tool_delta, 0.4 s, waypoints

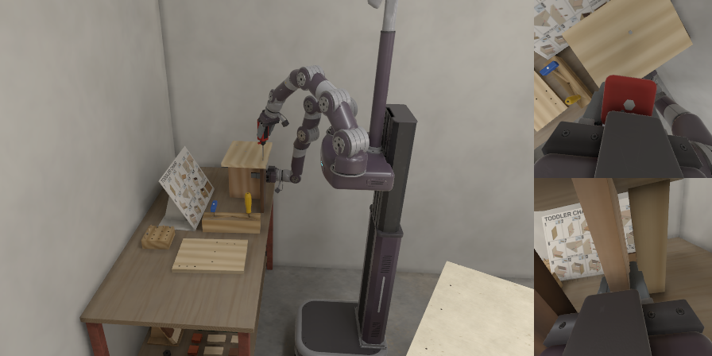R -73 999 2018, -99 0 11, 11 0 99, 22. L -15 726 1901, -27 91 32, 76 1 64, 46. Base. Camera 1908, 0 45 89, 100 0 0

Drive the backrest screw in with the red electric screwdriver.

R499500502502500499478 L506499488499499505490 B500500500
